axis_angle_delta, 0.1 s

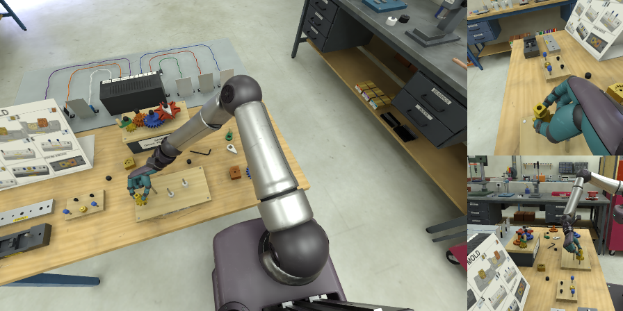R 357 441 90, -66 23 -72, 33 94 0, 9, tips 16 30 124, 16 63 125, 6 44 63, -10 43 56, -22 42 51. Base. Camera 11 143 836, 53 -9 -85, -17 -99 0

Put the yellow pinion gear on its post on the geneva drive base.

position: 0.0 0.0 -0.7; gripper: 0.0; thumb: 0.1 1.4 -0.4; index: 0.2 -1.3 -0.4; middle: 0.0 0.0 0.0; ring: 0.0 0.0 0.0; little: 0.1 0.0 0.0
